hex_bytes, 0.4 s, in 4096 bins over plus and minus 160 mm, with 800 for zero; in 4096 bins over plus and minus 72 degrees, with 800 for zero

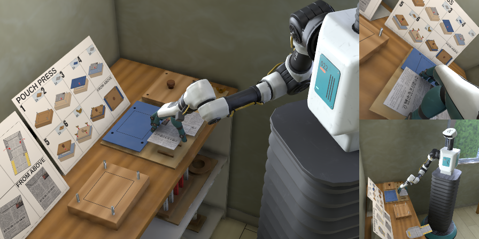R -52 1139 1315, -2 100 1, -89 -2 46, 96, tips 15 -11 123, 21 104 125, 4 104 125, -12 103 121, -27 97 106. Base. Camera 2001, -1 63 77, 100 1 0

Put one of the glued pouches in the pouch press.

A979226687F880B7F2000800800800800800800800800800800800800800800800800800800
